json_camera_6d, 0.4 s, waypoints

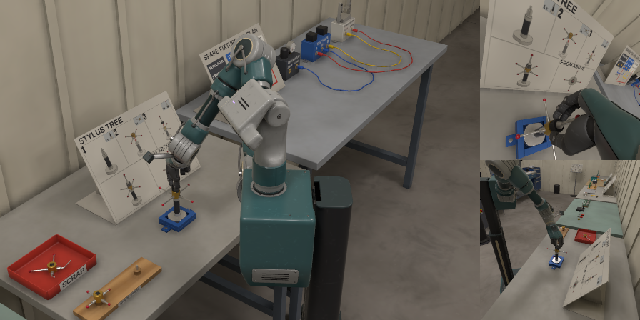R -200 78 2049, 0 85 53, -29 -51 81, 20, tips 14 30 124, 24 64 125, 6 65 125, -10 43 56, -22 42 51. Base. Camera 1314, 1 -84 -54
{"arm": {"position": [-0.200, 0.078, 2.049], "rotation": [-0.958, 0.154, -0.242, -0.286, -0.511, 0.810], "gripper": 0.020, "thumb": [0.014, 0.030, 0.124], "index": [0.024, 0.064, 0.125], "middle": [0.006, 0.065, 0.125], "ring": [-0.010, 0.043, 0.056], "little": [-0.022, 0.042, 0.051]}, "base": [0.000, 0.000, 0.000]}

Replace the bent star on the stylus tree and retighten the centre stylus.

{"arm": {"position": [-0.201, 0.079, 2.047], "rotation": [-0.483, 0.468, -0.740, -0.875, -0.256, 0.410], "gripper": 0.034, "thumb": [0.015, 0.022, 0.124], "index": [0.024, 0.071, 0.125], "middle": [0.006, 0.073, 0.125], "ring": [-0.010, 0.043, 0.060], "little": [-0.021, 0.039, 0.054]}, "base": [0.000, 0.000, -0.001]}
